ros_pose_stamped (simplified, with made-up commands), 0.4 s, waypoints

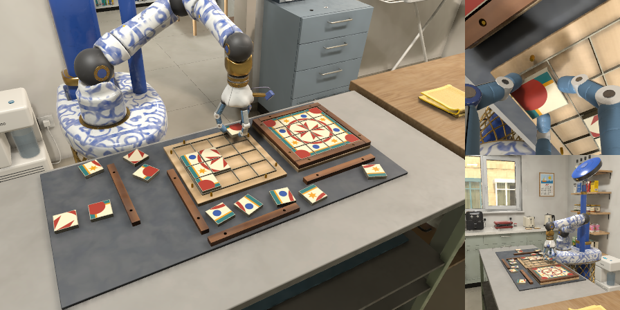R 348 333 58, 0 0 -100, 50 -87 0, 51, tips 0 -35 147, 24 14 146, -32 20 147. Base. Camera 1181 -119 680, -70 37 -61, 46 89 1
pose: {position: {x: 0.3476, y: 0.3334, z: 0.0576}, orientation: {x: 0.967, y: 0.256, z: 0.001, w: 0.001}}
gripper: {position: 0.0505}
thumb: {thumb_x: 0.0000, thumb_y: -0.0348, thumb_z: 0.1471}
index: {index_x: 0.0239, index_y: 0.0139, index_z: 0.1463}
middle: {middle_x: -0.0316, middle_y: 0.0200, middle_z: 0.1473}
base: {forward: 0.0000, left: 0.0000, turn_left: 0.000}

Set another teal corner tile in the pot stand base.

pose: {position: {x: 0.3472, y: 0.3324, z: 0.0433}, orientation: {x: 0.968, y: 0.252, z: -0.012, w: 0.003}}
gripper: {position: 0.0351}
thumb: {thumb_x: 0.0000, thumb_y: -0.0287, thumb_z: 0.1456}
index: {index_x: 0.0224, index_y: 0.0128, index_z: 0.1459}
middle: {middle_x: -0.0255, middle_y: 0.0126, middle_z: 0.1458}
base: {forward: -0.0001, left: 0.0001, turn_left: 0.000}
